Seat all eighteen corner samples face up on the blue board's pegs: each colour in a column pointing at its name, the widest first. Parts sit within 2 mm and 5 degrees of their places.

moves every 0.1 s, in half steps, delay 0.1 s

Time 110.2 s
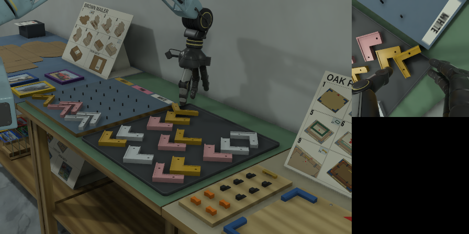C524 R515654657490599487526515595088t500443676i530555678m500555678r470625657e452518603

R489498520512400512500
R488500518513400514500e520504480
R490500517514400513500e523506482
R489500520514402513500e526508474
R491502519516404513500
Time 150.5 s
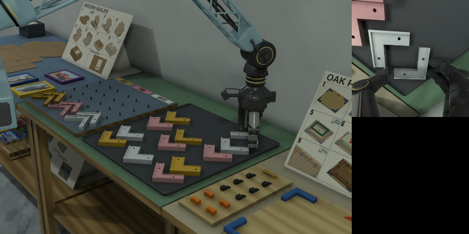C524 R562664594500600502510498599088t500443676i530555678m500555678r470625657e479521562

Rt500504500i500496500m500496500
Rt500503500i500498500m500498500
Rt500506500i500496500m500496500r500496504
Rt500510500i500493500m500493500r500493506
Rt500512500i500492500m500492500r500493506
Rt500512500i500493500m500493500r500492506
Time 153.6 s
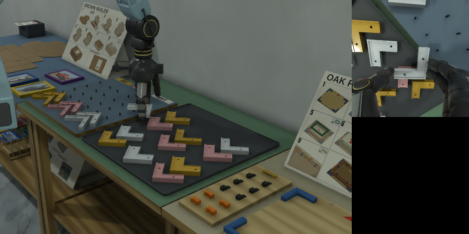C524 R473652630501600503511497599081t500447676i530551678m500551678r470610668e432482588

R380504545
R407502536
R436502523
R464502513
hold
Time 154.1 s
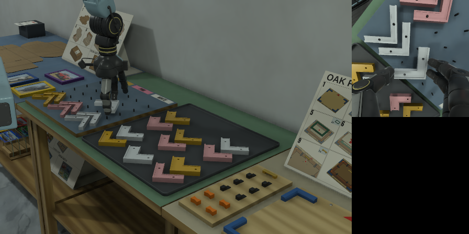C524 R445653640501600503511497599081t500447676i530551678m500551678r470609669e416480597

R498500501
hold
hold
hold
R494506492500502500500
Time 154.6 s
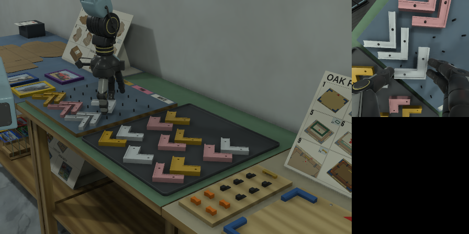C524 R444653641500600503510497599081t500447676i530551678m500551678r470609669e415480598

R489512485
R488516483
R492514486500502500500
R496512491
R498512496
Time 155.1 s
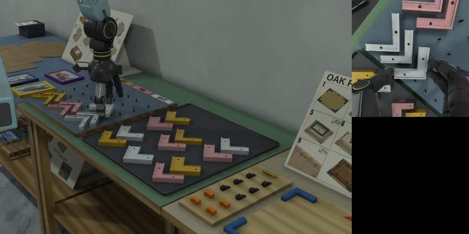C524 R442657638500600503512497599081t500447676i530551678m500551678r470609669e416481599

R500512500
R500514500
R500512500
R500512500
R500508500
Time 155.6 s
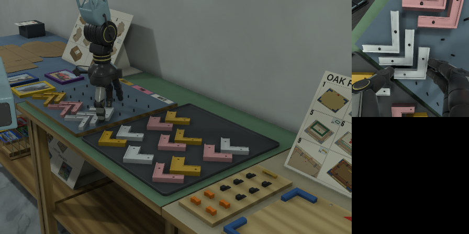C524 R442660638500600503512497599081t500447676i530551678m500551678r470609669e417483600

R500504500
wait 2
R500502500t500502500i500499500m500498500
Rt500501500i500501500m500500501
Rt500499500m500501500
Ri500501500
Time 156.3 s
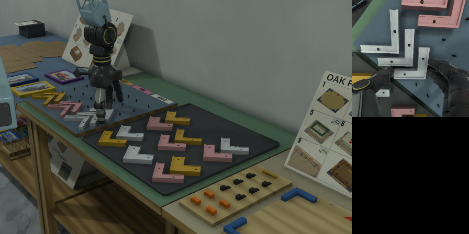C524 R442661638500600503512497599082t500446676i530552678m500552679r470609669e417484601

R500498500t500498500i500501500m500501500
R500494500t500498500i500502500m500502500
R500484500t500496500i500503500m500503500
R501472497500502500500t500497500m500502500r500503498
R505464487500510500500t500498500r500509494
R512464473500524500500r500511492
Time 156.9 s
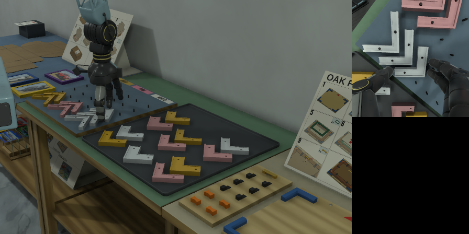C524 R442658638500600503513497599088t500443676i530554678m500555679r470610668e416482599

R527470451500546500500m500500499r500509492
R540478431498568501500r500505495
R550488409498588501500r500505496
R557496395498602501500e506488480
R561500384500612500500
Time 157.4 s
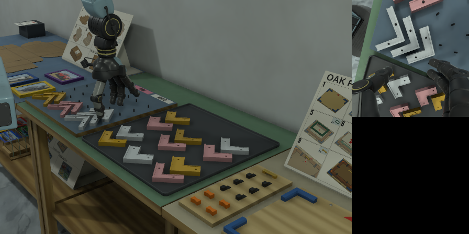C524 R449651624501600502556497583089t500443676i530555678m500555678r470619662e415475592

R562500382499614498500r500505496
R564500381497616499500
R565502383498614501500r500502498
R564508381498616501500
R565510378497616499500
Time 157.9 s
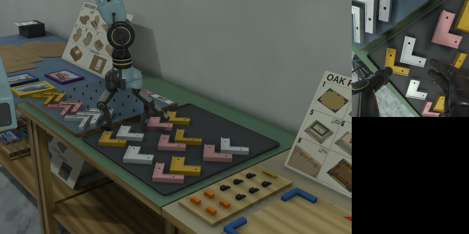C524 R465651595502600500600498497089t500443676i530555678m500555678r470625657e421474586

R564510381497614499500
R565510383499614498500e546526500
R563512383499612498500e549534503
R561512389499606498500
R553510401498594501500
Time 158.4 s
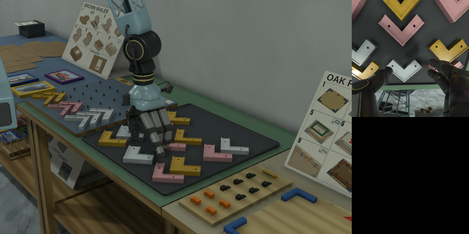C524 R481654564501600498550498413089t500443676i530555678m500555678r470625657e434480584

R546508415498582501500
R533506440497558499500
R521504463499538498500
R511502480499518498500
hold
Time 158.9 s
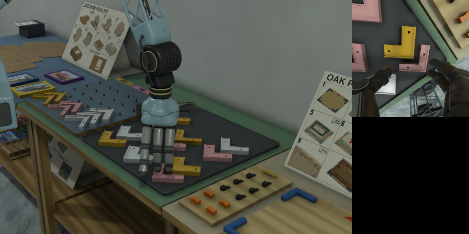C524 R491656545499600497488497401089t500443676i530555678m500555678r470625657e443488584

hold
hold
hold
R497514497
R496528495
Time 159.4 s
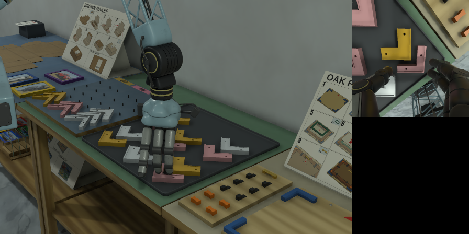C524 R491656544499600497485497401089t500443676i530555678m500555678r470625657e444488584

R496534495
R498528496
R497522499
R500516500
R500512500e508510503
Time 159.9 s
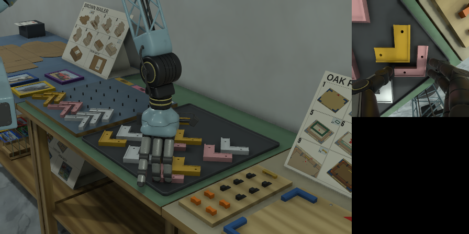C524 R490663544499600497485497401089t500443676i530555678m500555678r470625657e449492582

R500508500
hold
hold
Rt500504500i500497500m500496500
Rt500502500i500499500m500498500
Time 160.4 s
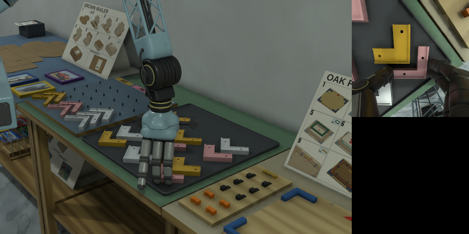C524 R490664544500600498486498401089t500443676i530555678m500555678r470625657e450493581

Rt500506500i500496500m500496500r500496503
Rt500510500i500493500m500493500r500493506
Rt500512500i500492500m500492500r500493506
Rt500512500i500493500m500492500r500492506
Rm500493500r500492506
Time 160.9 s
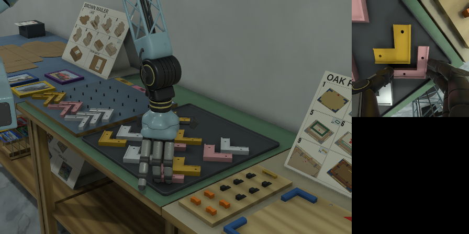C524 R491664544500600498486498401081t500446676i530549678m500550678r470618663e450493581

Rt500508500i500497500m500495500r500492506
Rt500506500i500499500m500496500r500492505
Rt500505500m500497500r500494504
Rt500504500i500500499m500498500r500498501
R499502498r500502499
R499492498t500503500r500505497
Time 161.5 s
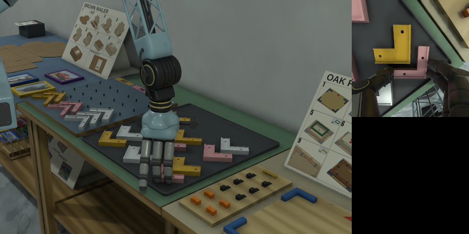C524 R491664544500600498485498401081t500446676i530550678m500551678r470607671e450493581

R499480498t500504500i500499500m500497500r500505496
R494468507498494501500
R489462520498486501500r500501499
R477460543500468500500i500498500m500496499
R462464569500450500500
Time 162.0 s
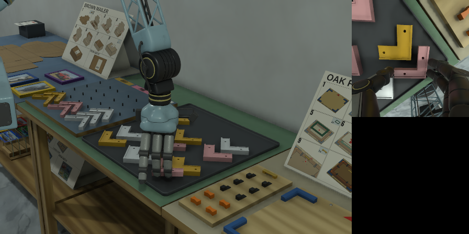C524 R490659545499600497490497401082t500446676i530551678m500551678r470612667e445489583

R447470595500430500500
R435478617500416500500
R429486629500406500500e424466522
R425492635500402500500i500499500m500497500r500501500e429474527
R424496637500400500500r500502499e435482526
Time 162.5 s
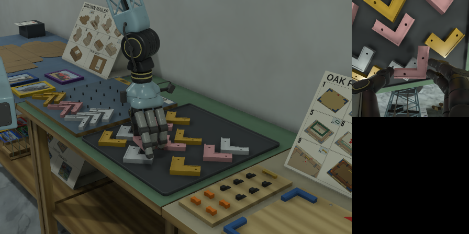C524 R476652569502600497550497413081t500446676i530550678m500551678r470612667e428478586

R423498638501400502500t500503500e443486525
R424500636503398501500r500501499e447492528
R424500637503398501500e449496529
R425500639503400501500e452502530
R425502639502400499500e456506530
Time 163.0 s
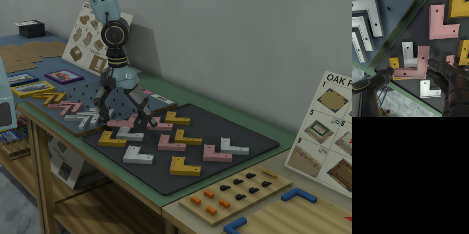C524 R457651604503600500599497485082t500446676i530551678m500551678r470614666e412475594

R424504637502400499500
R424504637502400499500
R425504635503400501500
R426504632501402502500
R433504623503410501500
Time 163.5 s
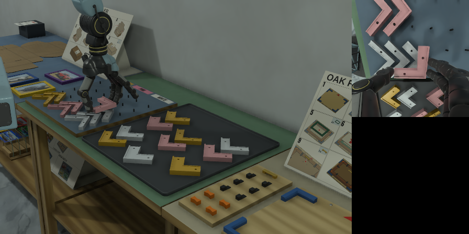C524 R438652640503600502573497568082t500446676i530551678m500551678r470614665e401479603

R442504608502422499500
R455502583503440501500
R469502555503460501500
R485502531503478501500
hold
